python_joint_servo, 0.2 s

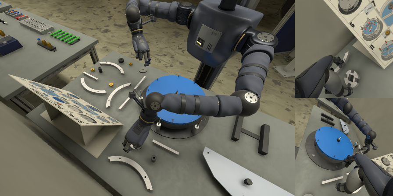R joints 88 60 -76 118 106 -67 -18, 440 -150 172, 0 0 -100, 26 97 0, 58, tips 15 10 124, 24 83 125, 6 83 125, -10 40 66, -21 39 60. L joints 81 25 -83 68 49 -69 60, 723 156 59, 0 0 -100, -98 -20 0, 70, tips 15 -4 124, 23 -90 125, 6 -90 125, -10 -40 66, -21 -39 60. Torso joints 602. Base. Camera 812 346 641, -38 -47 -80, -79 61 1
right.servo_j([1.540, 1.051, -1.319, 2.060, 1.854, -1.162, -0.310])
right.gripper.move(0.058)
right.move_thumb(0.015, 0.010, 0.124)
right.move_index(0.024, 0.083, 0.125)
right.move_middle(0.006, 0.083, 0.125)
right.move_ring(-0.010, 0.040, 0.066)
right.move_little(-0.021, 0.039, 0.060)
left.servo_j([1.411, 0.431, -1.441, 1.181, 0.864, -1.207, 1.042])
left.gripper.move(0.070)
left.move_thumb(0.015, -0.004, 0.124)
left.move_index(0.023, -0.090, 0.125)
left.move_middle(0.006, -0.090, 0.125)
left.move_ring(-0.010, -0.040, 0.066)
left.move_little(-0.021, -0.039, 0.060)
torso.move(0.602)
base.move(0.000, 0.000, 0.000)

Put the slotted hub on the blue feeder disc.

right.move_thumb(0.015, 0.011, 0.124)
right.move_index(0.023, 0.083, 0.125)
right.move_middle(0.007, 0.083, 0.125)
left.servo_j([1.404, 0.425, -1.442, 1.172, 0.859, -1.212, 1.054])
left.gripper.move(0.071)
